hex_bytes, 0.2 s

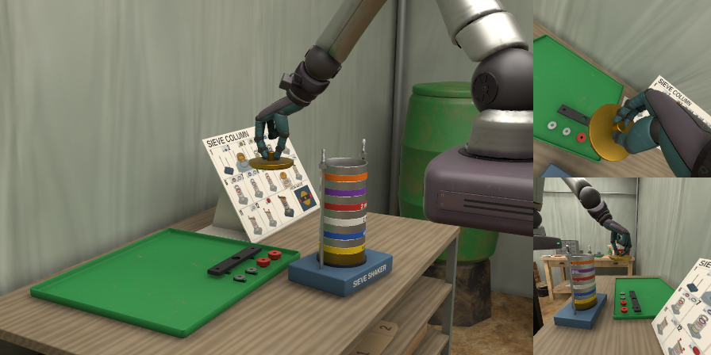R 11 277 1429, -2 100 -1, -83 -1 55, 10, tips 14 34 124, 24 58 125, 6 59 125, -10 43 56, -22 41 51. Base. Camera 551, 0 23 97, 100 0 0

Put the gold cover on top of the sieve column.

75460D6F87F780F823FFF800800800800800800800800800800800800800800800800800800
